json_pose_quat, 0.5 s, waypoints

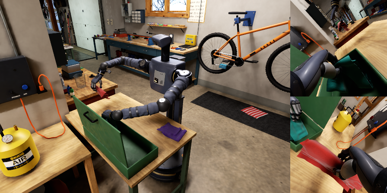R 493 -416 248, 2 0 -100, 99 10 2, 29, tips 16 25 124, 21 70 125, 4 69 125, -13 67 122, -27 66 109. L 606 -83 137, 1 -42 -91, 0 91 -42, 0, tips 17 -43 123, 21 -57 126, 4 -54 125, -13 -49 121, -28 -50 110. Base. Camera 1137 960 926, -59 -66 -46, -74 67 -2
{"right": {"position": [0.493, -0.416, 0.248], "rotation": [0.006, 0.670, 0.742, 0.007], "gripper": 0.029, "thumb": [0.016, 0.025, 0.124], "index": [0.021, 0.070, 0.125], "middle": [0.004, 0.069, 0.125], "ring": [-0.013, 0.067, 0.122], "little": [-0.027, 0.066, 0.109]}, "left": {"position": [0.606, -0.083, 0.137], "rotation": [0.002, -0.002, 0.976, -0.217], "gripper": 0.000, "thumb": [0.017, -0.043, 0.123], "index": [0.021, -0.057, 0.126], "middle": [0.004, -0.054, 0.125], "ring": [-0.013, -0.049, 0.121], "little": [-0.028, -0.050, 0.110]}, "base": [0.000, 0.000, 0.000]}

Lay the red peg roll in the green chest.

{"right": {"position": [0.493, -0.417, 0.248], "gripper": 0.014, "thumb": [0.017, 0.043, 0.119], "index": [0.021, 0.059, 0.123], "middle": [0.004, 0.065, 0.123], "ring": [-0.013, 0.065, 0.122]}, "left": {"position": [0.606, -0.036, 0.091], "rotation": [0.003, -0.002, 0.968, -0.251], "thumb": [0.019, -0.064, 0.112], "index": [0.020, -0.040, 0.119], "middle": [0.005, -0.045, 0.121]}}
